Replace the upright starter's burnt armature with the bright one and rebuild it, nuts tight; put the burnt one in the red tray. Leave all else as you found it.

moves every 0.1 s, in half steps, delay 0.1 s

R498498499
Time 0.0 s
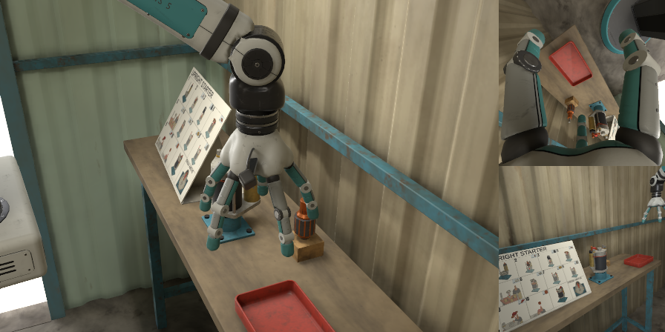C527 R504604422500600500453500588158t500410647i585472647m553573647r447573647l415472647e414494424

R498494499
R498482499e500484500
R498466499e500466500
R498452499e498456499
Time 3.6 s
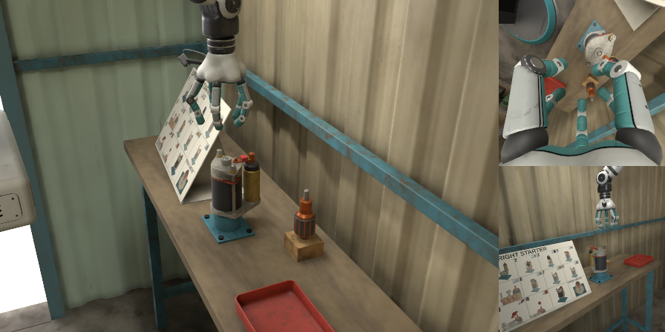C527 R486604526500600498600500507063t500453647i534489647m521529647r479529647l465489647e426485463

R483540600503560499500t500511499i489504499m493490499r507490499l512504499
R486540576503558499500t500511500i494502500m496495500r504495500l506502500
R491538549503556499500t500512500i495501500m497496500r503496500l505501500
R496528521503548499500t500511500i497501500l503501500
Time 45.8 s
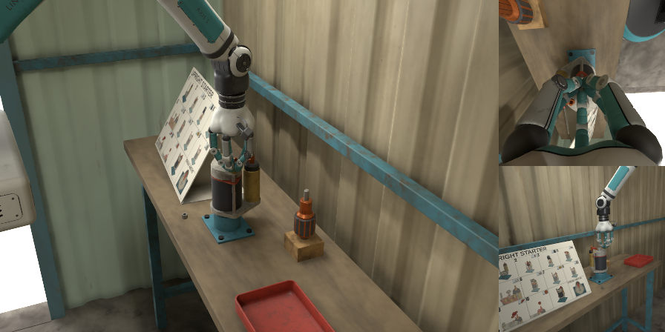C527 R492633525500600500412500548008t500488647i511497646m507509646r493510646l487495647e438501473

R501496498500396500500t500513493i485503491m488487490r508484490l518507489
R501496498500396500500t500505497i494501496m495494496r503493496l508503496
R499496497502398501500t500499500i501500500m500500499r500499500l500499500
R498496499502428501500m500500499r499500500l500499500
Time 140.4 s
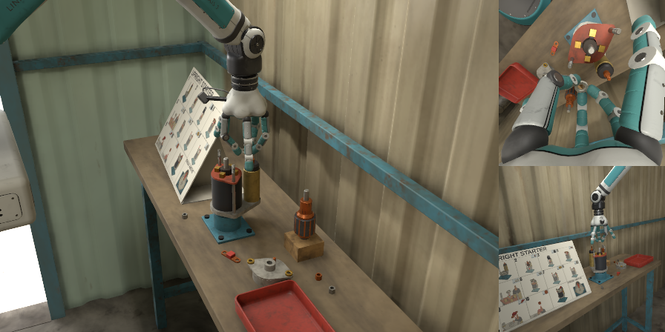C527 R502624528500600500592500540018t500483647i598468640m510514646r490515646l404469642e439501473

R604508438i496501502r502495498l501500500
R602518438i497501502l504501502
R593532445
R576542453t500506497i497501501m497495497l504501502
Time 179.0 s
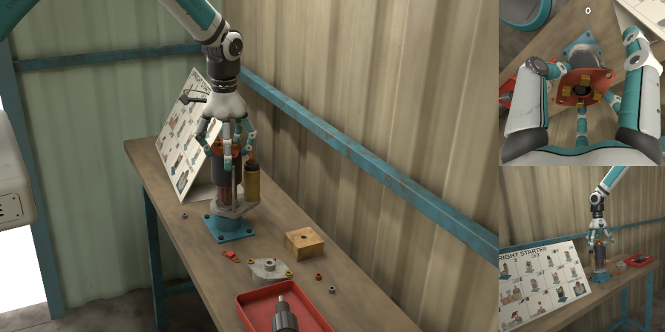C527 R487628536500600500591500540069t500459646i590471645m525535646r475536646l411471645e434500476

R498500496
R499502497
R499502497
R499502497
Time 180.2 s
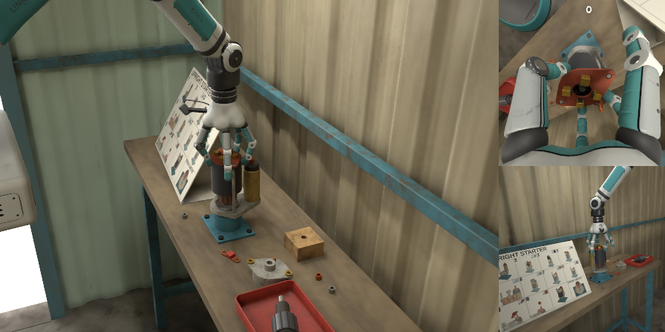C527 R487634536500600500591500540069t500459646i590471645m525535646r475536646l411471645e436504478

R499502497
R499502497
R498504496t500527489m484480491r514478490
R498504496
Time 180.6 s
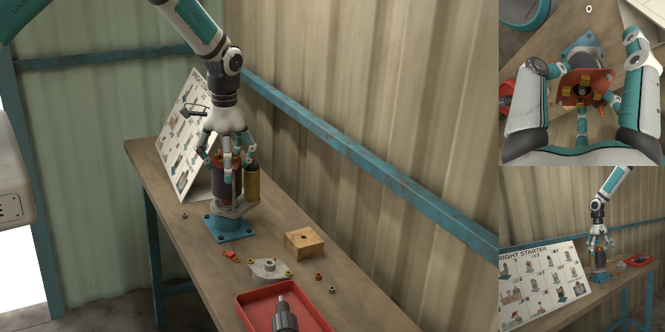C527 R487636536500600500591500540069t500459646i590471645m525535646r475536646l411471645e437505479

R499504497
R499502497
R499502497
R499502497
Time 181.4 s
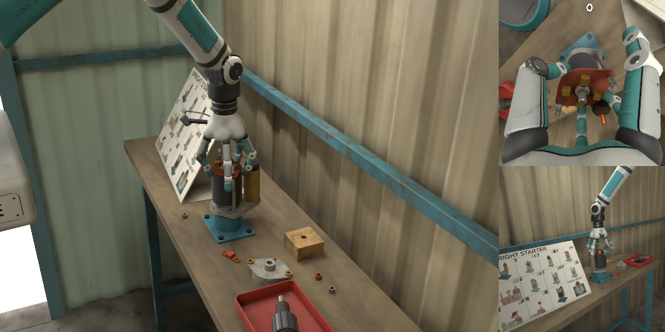C527 R487641536500600500591500540069t500459646i590471645m525535646r474535646l411471645e438508480

R499504497r516479490
R499504497
R499502497
R499502497
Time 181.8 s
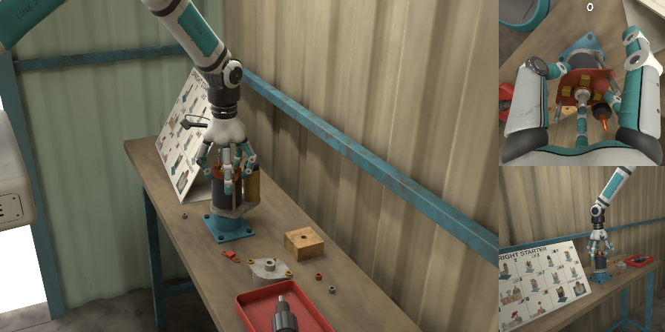C527 R487644536500600500591500540069t500459646i590471645m525535646r474535646l411471645e438509481

R499500497
hold
Rm486479491
hold
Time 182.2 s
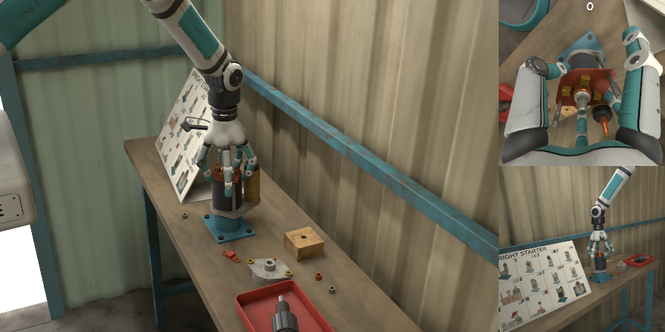C527 R487645536500600500591500540069t500459646i590471645m525535646r474535646l411471645e439510481

hold
R499498497t500514496m492489497r508489496
R499496497t500501500m499500500r499500500
Rt500499500m500501500
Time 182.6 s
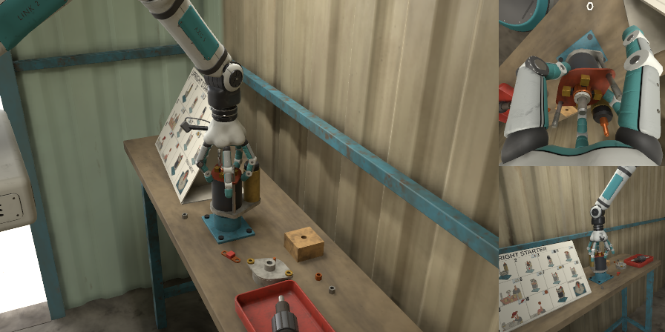C527 R487645536500600500591500540070t500458646i590471645m526535646r475536646l411471645e439510481

Rr499500500
Rt500500499m500500499r499500500
Rt500500499m500501500r500501500
Rt500496500i502499499m503504500r497504500l498500499
Rt500490500i512496493m505507500r495507500l488496493
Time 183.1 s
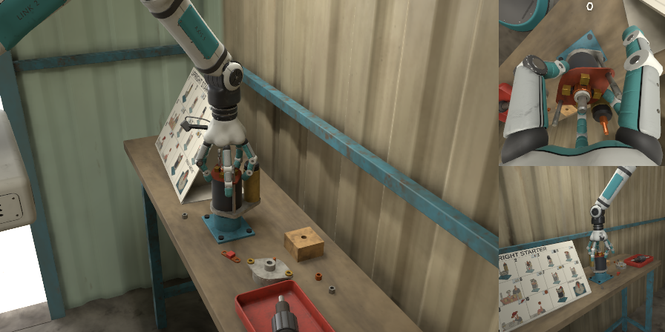C527 R487645536500600500591500540075t500456646i590471645m527537646r473537647l411471645e439510481

Ri515495491r496506500l484495490
R498494496t500495500i517494488m503503500r498503500l485495490
R498474496i512496491m501501500l488496491
R499456497i509497493l491497493
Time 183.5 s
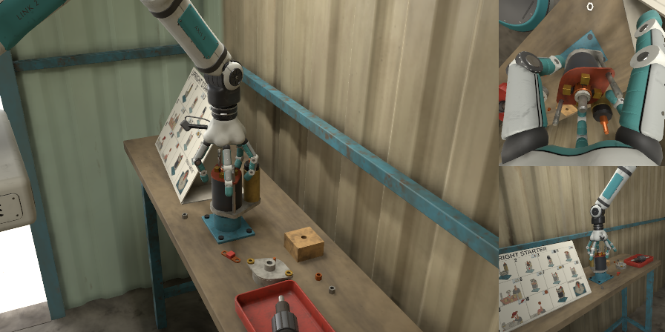C527 R487644536500600500591500540090t500447646i605466635m531543646r469543647l395466636e439510481

R499446497l494498495
R500446493500502500500t500502500i503499497m499498500r501498500l497499497
R506448483500508500500t500505500m497496500r503495500
R516458463500516500500t500508500m495493500r505493500
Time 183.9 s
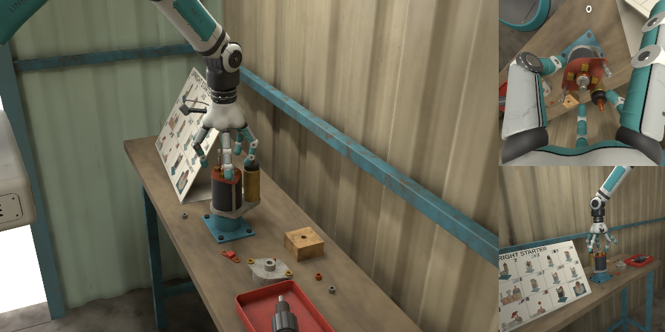C527 R487633535500600500592500539088t500448646i612464630m531542646r470542647l388464630e436504478

R532478433500532500500t500510500m494491500r506491500
R545500408500546500500t500511500m493490500r507491500
R550518397500556500500t500512500i503499497m493490500r507490500
R550530397500560500500t500512500m493491500r507490500
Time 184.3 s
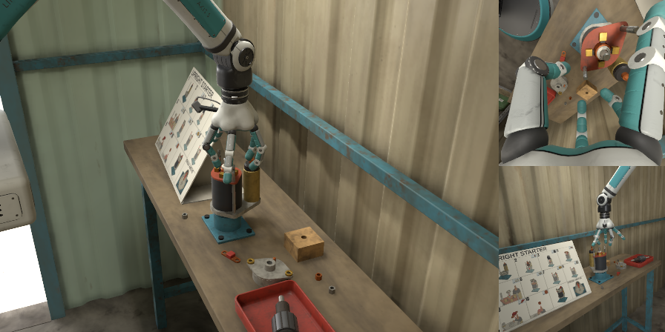C527 R495630520500600500599500513064t500460646i610464632m524532647r476533647l388464629e438498471

R548542400500560500500r505493500
R546552404500558500500t500507498i502499498m496494498r504494498l501500502
R542564409498548499500t500501500i503499497m499499500r501499500l499500500
R537574417498536499500t500502500m498498500r502498500
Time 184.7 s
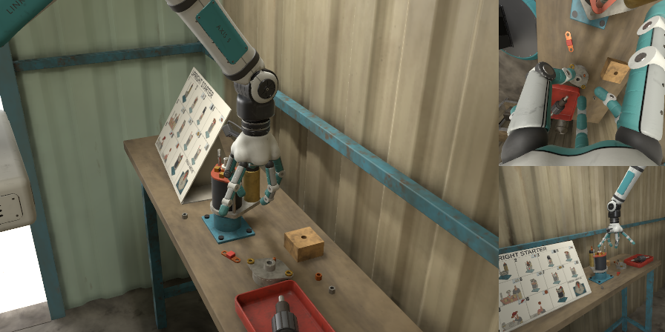C527 R506640498500600500595500468043t500471646i610464632m518524646r483524646l387463629e447501463

R531584435500520500500t500505498i502500498m497496498r503496498l501500501
R523586451t500516493i499500501m491488494r509487494l503501503
R511572471t500500501i503499497m499499501r500499501l500500499
R501550487t500502500i502499498m498498500r502498500l501500500
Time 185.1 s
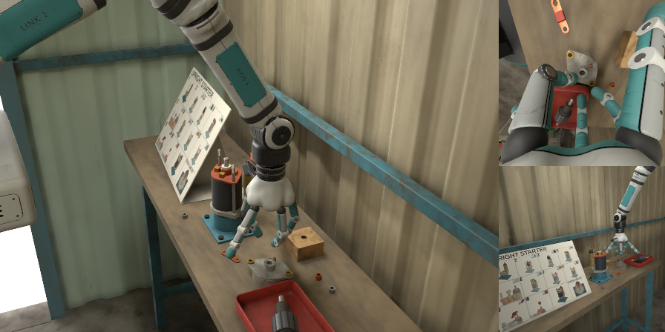C527 R512659486499600500590501456026t500480642i609465633m513518643r488517643l389464631e457513459

R499524497t500492504i504499496m504505503r496506503l498499498
hold
hold
Rt500498501i504499496
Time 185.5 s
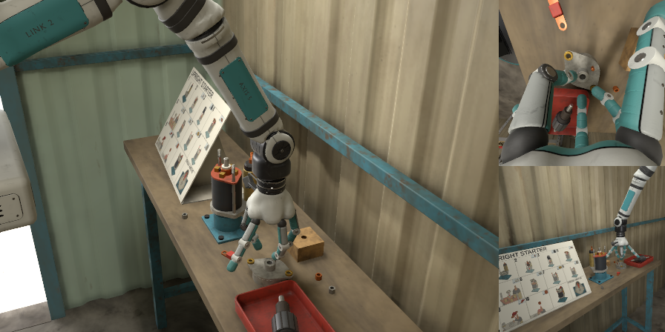C527 R512664485500600500590500457037t500474646i610464632m515521646r485521646l389464631e460518459

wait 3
R499500497
R499514497500502500500
R502528497500506500500
R501532498
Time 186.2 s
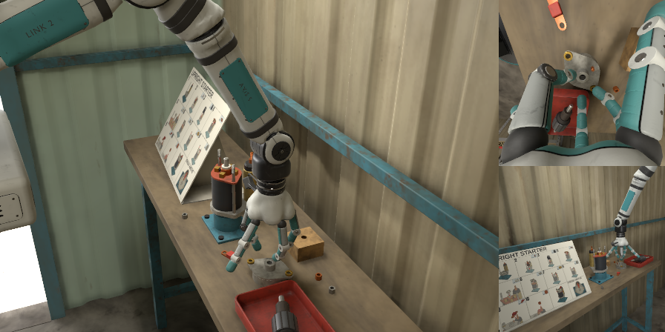C527 R512665485500600500590500456039t500472647i610465632m516522646r484522646l387463629e460519460

R501528498
R499524497
R499520497t500502500i503499497r500499500
R498512499t500505500m498497500r502497500
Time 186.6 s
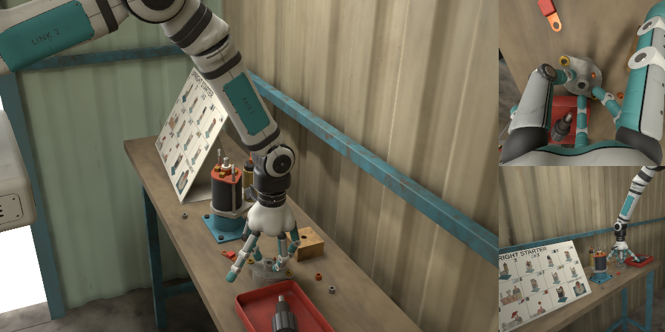C527 R513672485499600500589500454039t500472647i610465632m516522646r484522646l387463629e463524461

Rt500505500
Rt500505500r503497500
R499498497t500505500m498497500r503497500
Rt500505500m498497500r502497500
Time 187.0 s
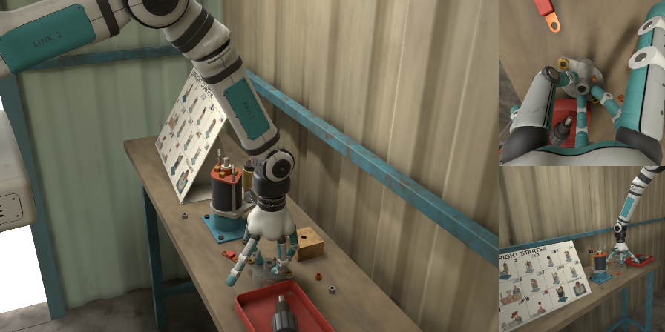C527 R513674485500600500589500454031t500478647i610464632m514520646r486519646l387463629e463526461

Rt500505500m498497500r502496500
Rt500500499m498497500r502496500
Rm498497500r503496500
Rt500505498i502499498m499498499r502498499
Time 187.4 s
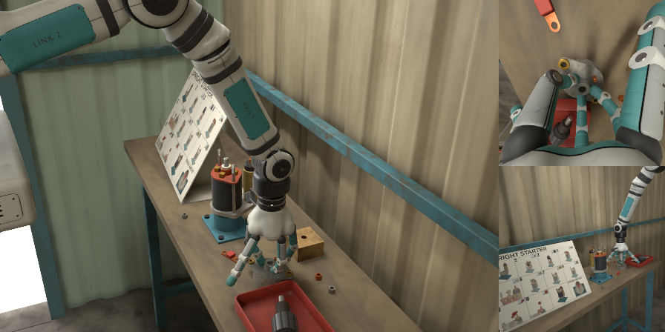C527 R513674485500600500589500454024t500481647i610464632m512517647r488516647l387463629e463526461

Rt500513494i500499500m495494496r505494495l502501502
R498496499t500520490i497501503m492489492r508489491l505502505
R498480499t500520489i494502505m490487491r510486490l507503506
R498456499500504500500t500518490i493503506l507502506
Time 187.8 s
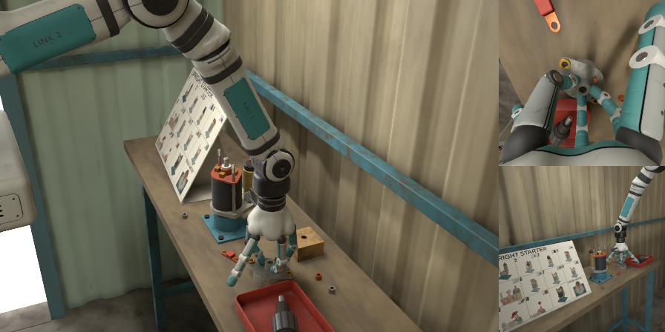C527 R513674485500600500589500454021t500484646i609464633m512516646r489515646l390464632e463526461

R496428502500510500500i494502505l506502505
R494404510500516500500i495502504l506502505
R487390520500522500500
R482386533500526500500
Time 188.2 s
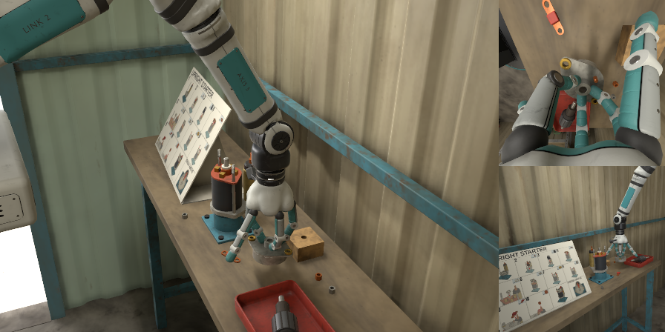C527 R512657487500600500584500446021t500484646i602467639m512516646r489515646l398467638e458514459

R474390550500528500500
R467396562500530500500
R462408573499532502500
R457418581501534503500
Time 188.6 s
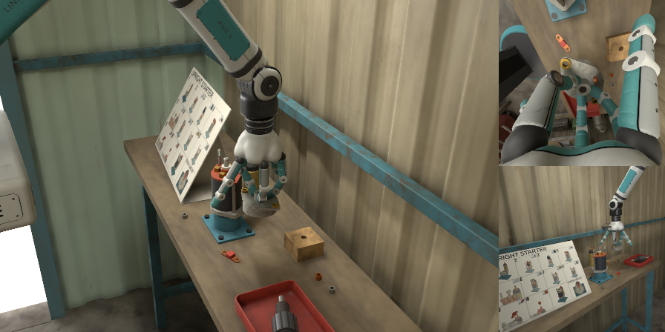C527 R506633499501600500571499429021t500484646i601468640m512516646r489515646l400468640e446499460

R454432589502532501500
R451442594500530500500
R448460599500528500500
R448476599502526501500t500517490i499500500m490486491r511488492l501500500
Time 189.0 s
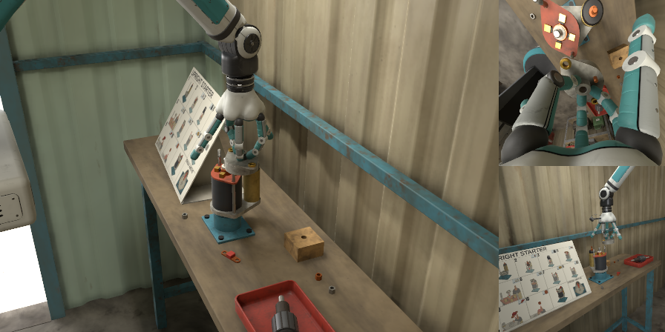C527 R495620520500600499552499414021t500484646i601468640m512516646r489515646l400468640e436494466

R458502580502520501500
R472524553500512500500
R485536524500506500500i496501502m490486490r510487491l504501502
R495534504502502501500i494502503l506502503
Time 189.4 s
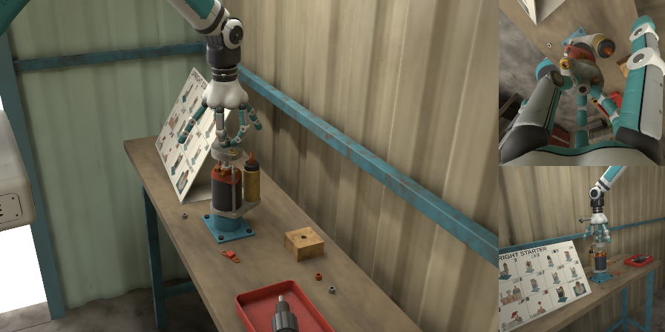C527 R488622536500600499540499408021t500484646i599468640m512516646r489516646l401468640e433497474

R500520496
Ri495502503l505502503
Ri495502503l505502502
hold
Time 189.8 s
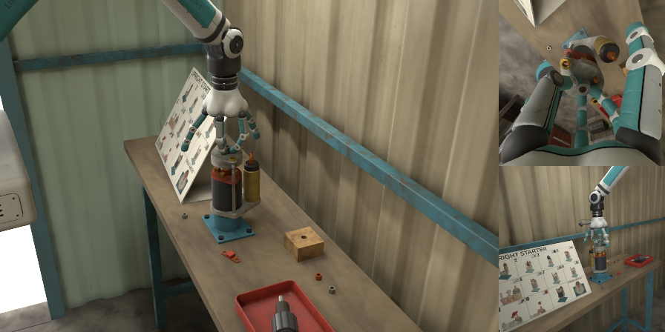C527 R488626536500600500539500408021t500484646i593470644m512516646r489515646l407470644e434500476

hold
hold
hold
R498498496500496500500
R497498498500492500500
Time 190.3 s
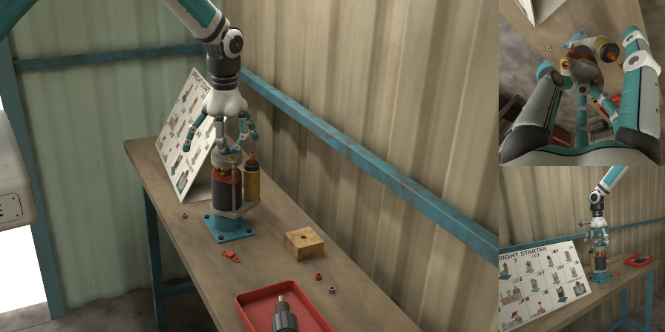C527 R488626536500600500540500408021t500484646i590471645m512516646r489515646l411471645e434500476

R497500501500492500500
R498502499
R499504497
R499506494
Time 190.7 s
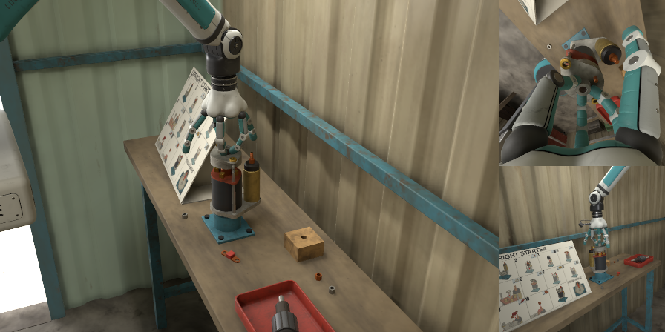C527 R487627536500600500544500410021t500484646i589471645m512516646r489515646l411471645e434501477

R499506497
R499508497
R499508497t500516490m489486490r511488491
R499508497
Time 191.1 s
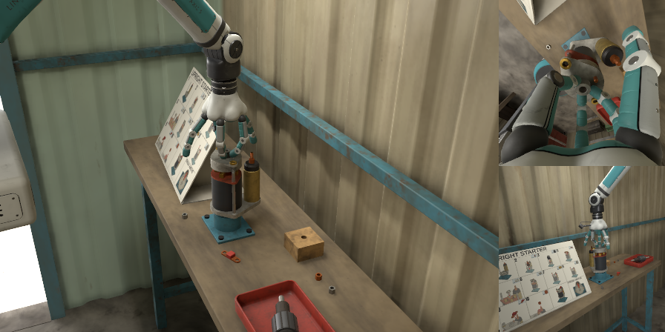C527 R487629536500600499544500410021t500484646i589471645m512516646r489515646l411471645e435502477

R499506497
R498506496
R498506496
R499508497
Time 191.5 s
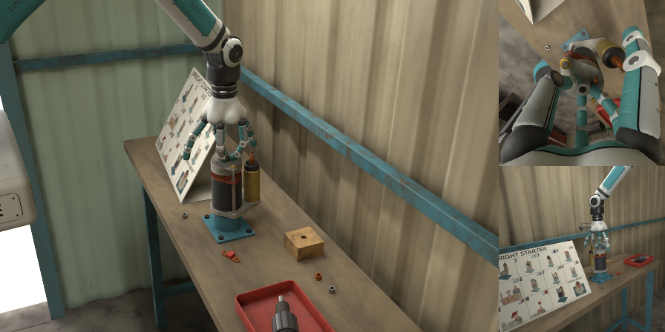C527 R487632536500600500544500410021t500484646i589471645m512516646r489515646l411471645e435503478

R499508497
R499508497
R499504497
R499500497
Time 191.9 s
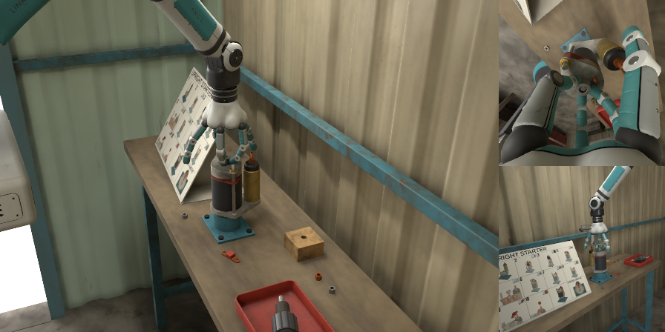C527 R487634536500600499544500410021t500484646i589471645m512516646r489515646l411471645e436504479

hold
hold
Rt500508496m494493496r506494496
R499496497t500501500m500499500r500499500
Rt500499500m500501500r500501500
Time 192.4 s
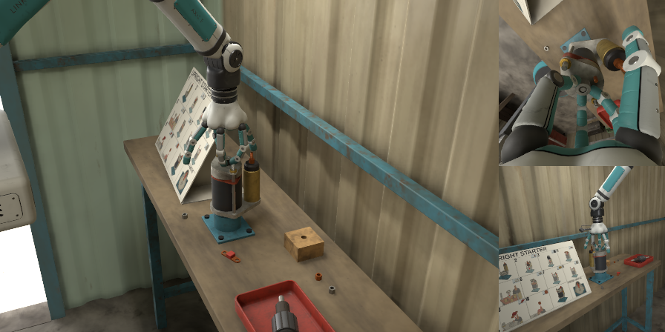C527 R487634536500600500544500410021t500484646i589471645m512516646r489516646l411471645e436504479

Rr500501500
Rt500499499m500500499r500500499
Rt500499499i502499499m501501499r500501499l498499499
Rt500494499i504499498m503504499r497504499l496499498
Rt500491500i513496492m505506500r495507500l486495493
Ri516495489m504505501r496505501l484495491
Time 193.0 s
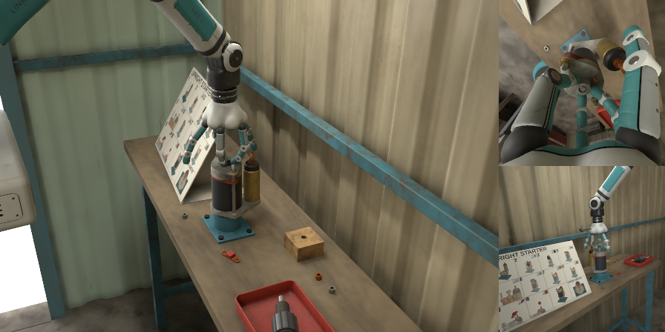C527 R487634536500600500544500410027t500480646i591471645m513519646r487518646l410471644e436504479

R499492497t500500501i519493486m500499501r500499501l482494487
R499474497
R498452496500494500500m497497500
R498430492500484500500t500503499i502500498m498498499r502497499
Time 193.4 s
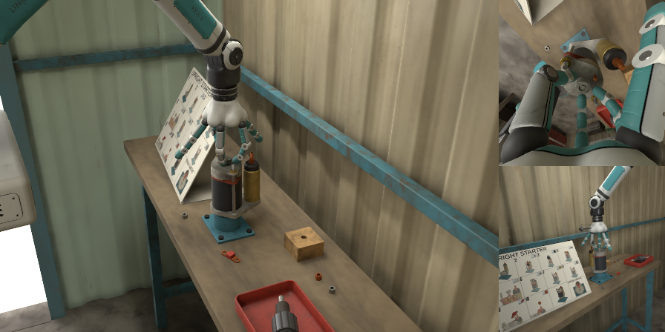C527 R487632536500600500544500410035t500476647i611464631m516521647r485521647l392465634e435503478

R500414488500474500500t500509496i498501502m495494497r505493497l499499499
R501400479500462500500t500499500i500500499m499499500r501500500l496499496
R503396469500454500500t500497501i501500499r499501501
R503414453500454500500l497499497
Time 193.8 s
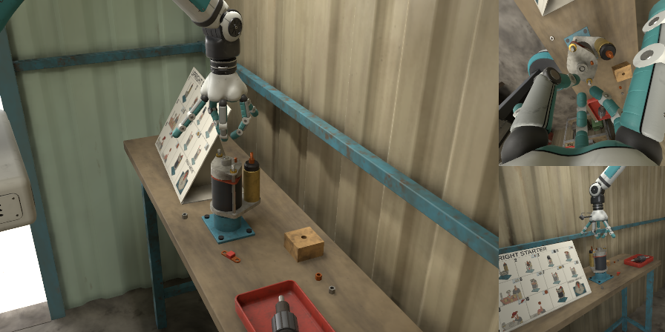C527 R487614534500600500560500420024t500482644i611464631m512517645r488516645l390464632e431493472

R506446438499456502500m501501501l497499497
R509492428499456502500
R509532428500452500500
R506568433500444500500
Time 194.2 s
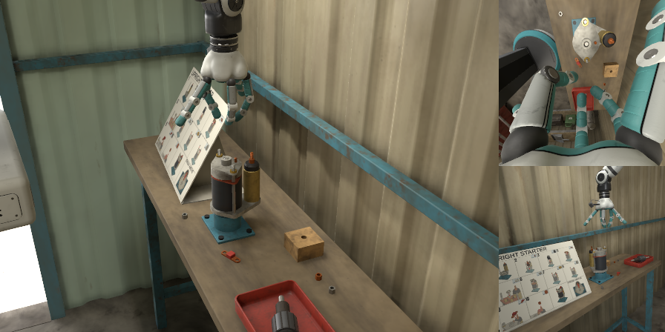C527 R489602522500600500584500446031t500477646i613464629m514519646r486518647l389464631e427485462

R505590439500440500500
R504602451498438499500
R504606463498436499500
R502610471500438500500
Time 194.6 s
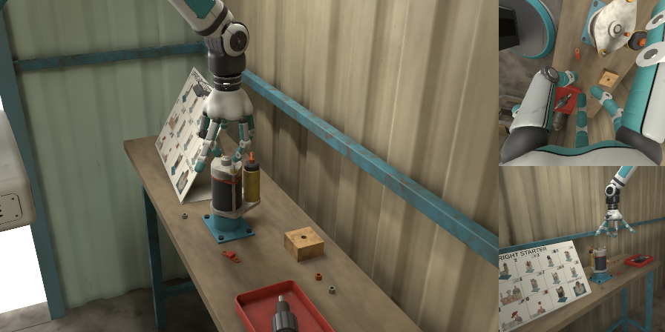C527 R490621510500600500599500488031t500477646i613464629m514519647r486518647l389464631e433489462

R501610475500440500500
R501610479501444498500
R501608484501448498500
R498606487501454498500
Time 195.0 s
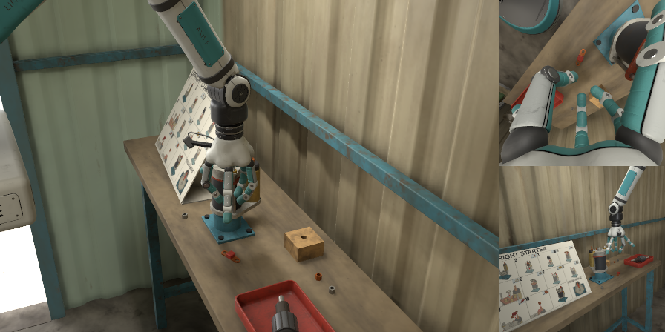C527 R491646505500600499594500533031t500477646i613464629m514519647r486518647l389464631e443501468

R500596493501462498500
R498574496500474500500
R499548497500486500500
R499522497501494498500
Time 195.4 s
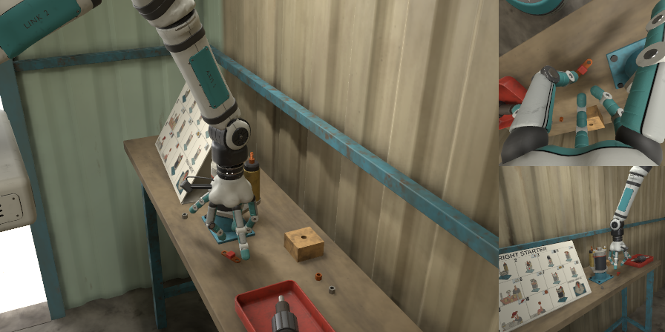C527 R491667503500600499581501558031t500477646i613464629m514519647r486518647l389464631e451516473

R499504497
hold
hold
hold
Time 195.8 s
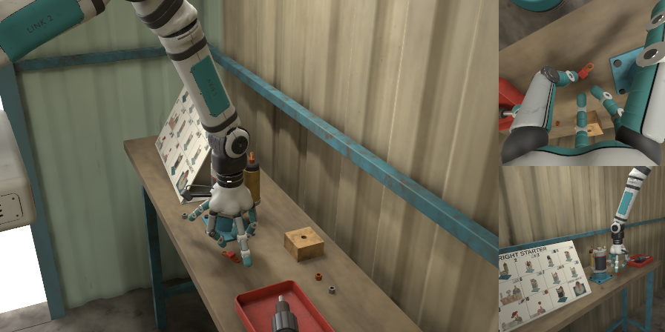C527 R491670503500600500580500561031t500477646i613464629m514519647r486518647l389464631e452518473

R497510498500488500500
R495524497500478500500
R495532497500482500500
R497532498502492501500
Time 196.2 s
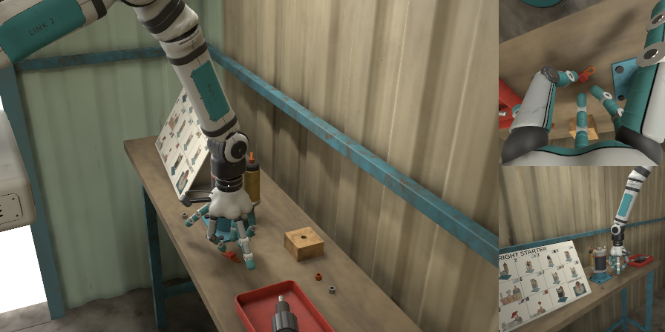C527 R490674503500600499573500568031t500477646i613464629m514519647r486518647l389464631e452520474

R498528499
R499522497500500500500t500501500m499498500r502499500l499499498
R499512497t500504500m497496500r503496500
R499504497m497496500r503496500
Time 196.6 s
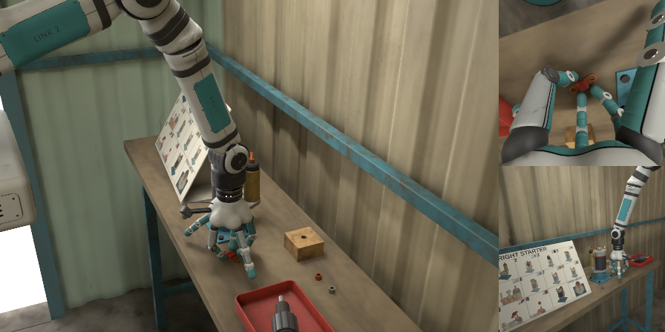C527 R490680503500600500572501570030t500477646i613464629m513518647r487518647l390464631e454525475

Rt500504500m497496500r503495500l497499497
Rt500504501m497496500r504495500
Rt500504501m497496500r504495500
Rt500505500m497495500r504495500
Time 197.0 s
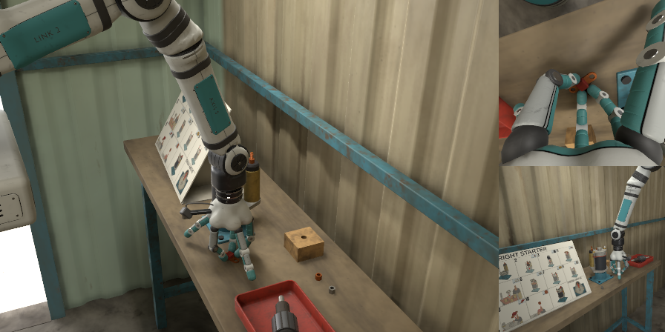C527 R490680503500600500572500570019t500482647i613464629m510514647r490513647l391464632e454526475

Rt500502499m499498499r501498499
Rt500506496i498500502m497496497r503495496l498500498
Rt500510494i494502505m495494495r505492494l501501501
Rt500513493m494492495r507490494l504502503
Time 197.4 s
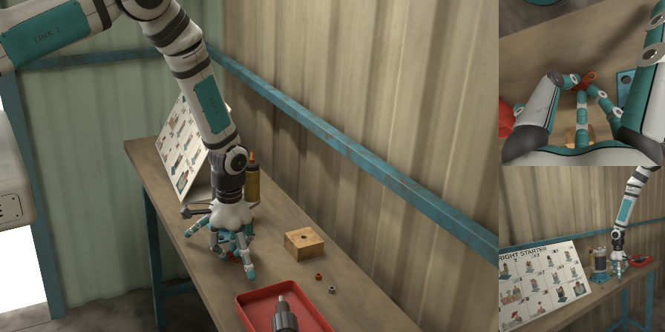C527 R490680503500600500572500570015t500483647i613464629m509512647r492512647l391464633e454526475

Ri494502505m495492495r506491494l505502504
Ri494502505l505501504
R498484499i494502505
R498456499i494502504l501500500
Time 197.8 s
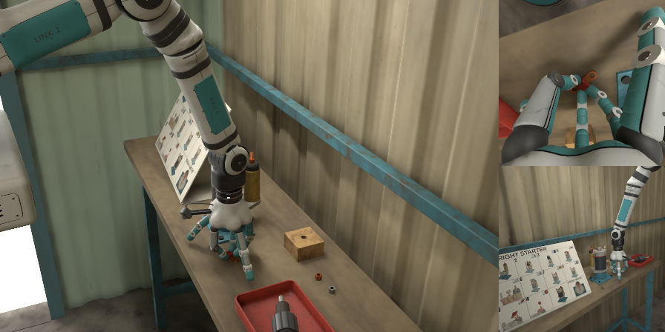C527 R490680503500600500572500570014t500484647i605466636m508512646r492512647l399467639e454526475

R498426499i494502504l501500500
R500402500i493502504r505490494
R502388501i493502504l505502503
R501384503t500511494i493502504m496491495l506502504
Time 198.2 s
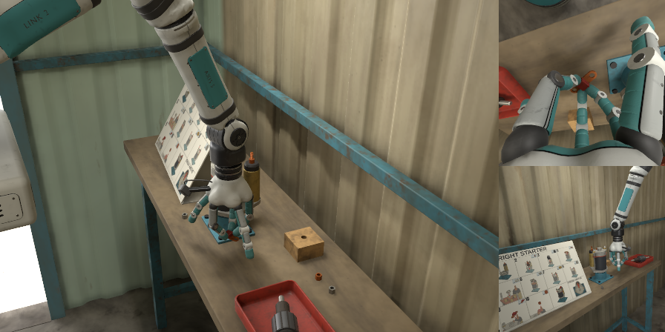C527 R490663504500600500572500570014t500484647i597469641m508512646r492512647l401467640e450514473

R500382507500498500500i494502503l506502504
R503382511500496500500
R504382512499492502500
R503382514499484502500
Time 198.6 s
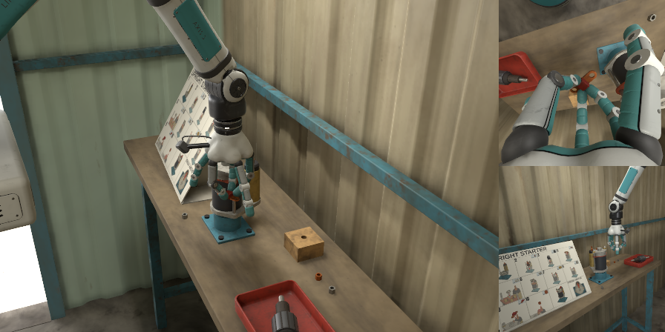C527 R491637506501600500570500571014t500484647i590471644m508512646r492512647l407469644e440497466

R504384517500478500500i499500501l499500499
R505384519500474500500
R506384525499472502500
R506386528499468502500r504490494l502501501
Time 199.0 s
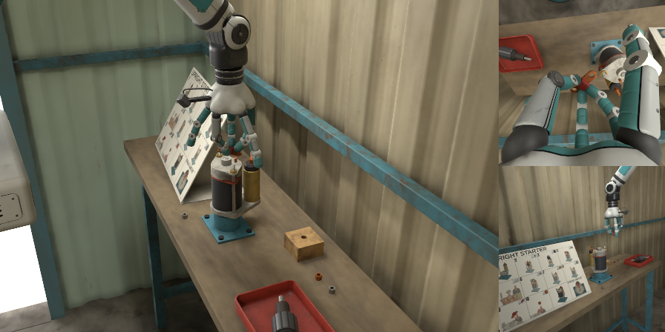C527 R492611511501600500557500582014t500484647i590471645m508512646r492512647l407470643e431486460

R508388533500468500500
R507390537500466500500
R509396546500466500500
R513406555500466500500
